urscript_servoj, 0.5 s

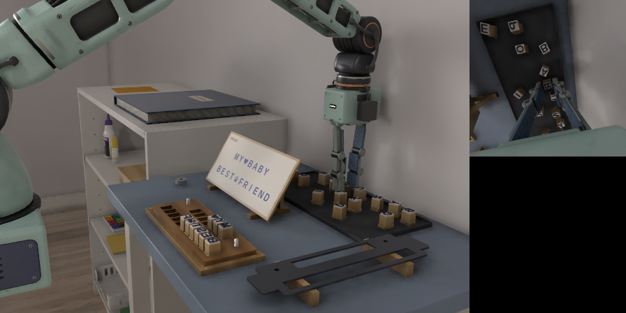R joints 6 54 15 62 -13 66 -85, 669 23 38, 0 0 -100, 100 7 0, 25. Torso joints 270. Base. Camera 59 -674 333, 44 86 -26, 89 -46 0
servoj([0.0987, 0.9380, 0.2638, 1.0815, -0.2281, 1.1503, -1.4836])
rq_move(208)
set_torso([0.270])
set_base([0.000, 0.000, 0.0000])

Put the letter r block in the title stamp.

servoj([0.0990, 0.9269, 0.2637, 1.0764, -0.2247, 1.1649, -1.4771])
rq_move(238)
set_base([0.000, 0.000, -0.0001])
